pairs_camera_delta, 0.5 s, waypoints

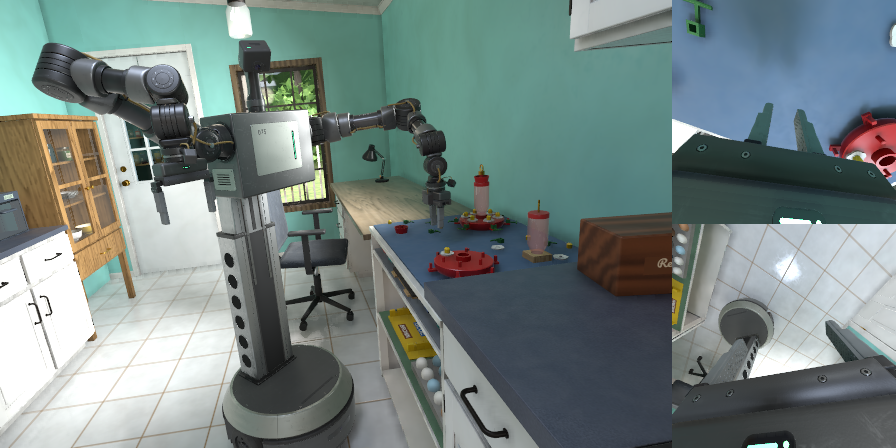R -342 -26 906, 10 96 25, -62 26 -74, 110. L 366 -3 1402, 10 96 25, 35 20 -91, 31. Base. Camera 481, -10 -96 -25

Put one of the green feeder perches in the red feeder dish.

R: position x=+0 y=+0 z=+0 | L: position x=+20 y=-12 z=+164 rotation rx=+0.3 ry=+1.6 rz=+0.6 | base forward=+0 left=+0 turn_left=+0.0
